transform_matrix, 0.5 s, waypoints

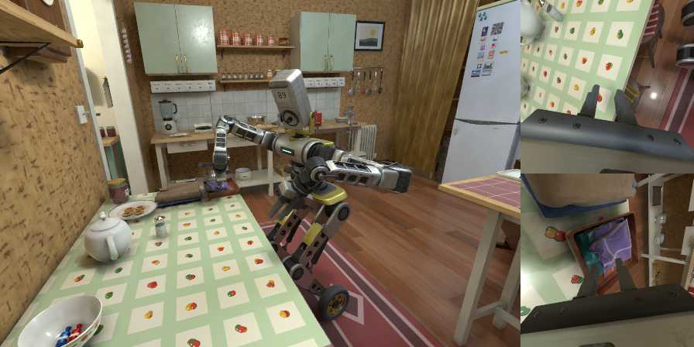R 408 -193 841, -14 -65 -74, -14 -73 67, 30. L 403 356 880, 42 -44 -80, -86 9 -50, 29. Base. Camera 796 983 1268, -45 -84 -31, -87 48 -4
right matrix: 0.980 -0.139 -0.144 0.408 -0.200 -0.731 -0.652 -0.193 -0.014 0.668 -0.744 0.841; gripper: 0.030
left matrix: -0.287 -0.862 0.418 0.403 -0.896 0.087 -0.435 0.356 0.339 -0.500 -0.797 0.880; gripper: 0.029
base: 0.000 0.000 0.000

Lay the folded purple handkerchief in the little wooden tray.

right matrix: 0.980 -0.141 -0.138 0.406 -0.198 -0.732 -0.652 -0.210 -0.009 0.666 -0.746 0.812
left matrix: -0.287 -0.862 0.418 0.403 -0.896 0.087 -0.437 0.356 0.340 -0.500 -0.797 0.880
